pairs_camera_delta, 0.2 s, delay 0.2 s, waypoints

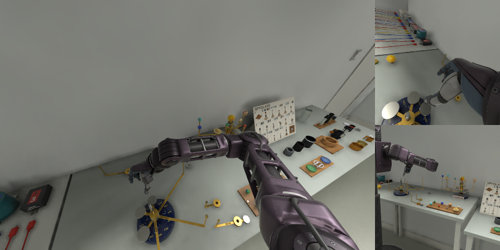R -172 213 451, -18 93 33, -87 -31 38, 40, tips 13 3 105, 12 75 105, 5 36 62, -8 34 55, -18 33 50. Base. Camera 636, 0 -78 -63

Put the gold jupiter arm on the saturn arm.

position x=-33 y=-12 z=+42 rotation rx=-0.1 ry=+7.0 rz=+5.6 grip=+1 thumb thumb_x=+0 thumb_y=+0 thumb_z=+0 index index_x=+0 index_y=+1 index_z=+0 middle middle_x=+0 middle_y=+0 middle_z=+0 ring ring_x=+0 ring_y=+0 ring_z=-1 little little_x=+0 little_y=+0 little_z=+0 | base forward=+0 left=+0 turn_left=+0.0
